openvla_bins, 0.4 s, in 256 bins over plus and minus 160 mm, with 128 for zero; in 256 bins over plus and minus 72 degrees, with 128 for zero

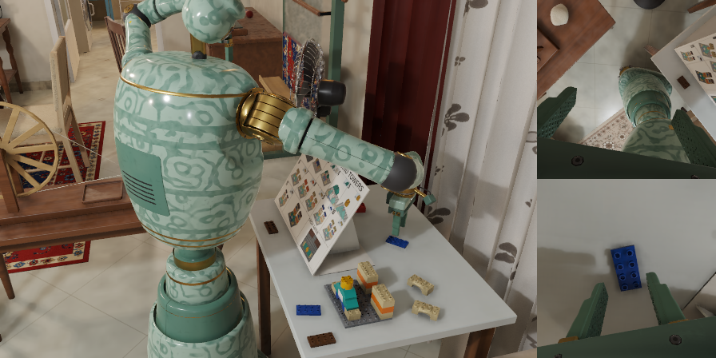R 399 147 1523, 1 88 47, -53 40 -74, 45. L -169 -374 1594, 0 87 50, 76 32 -56, 110. Base. Camera 932, -1 -87 -49

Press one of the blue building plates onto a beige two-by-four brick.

128 133 130 128 129 129 105 128 128 128 128 128 128 255 128 128 128
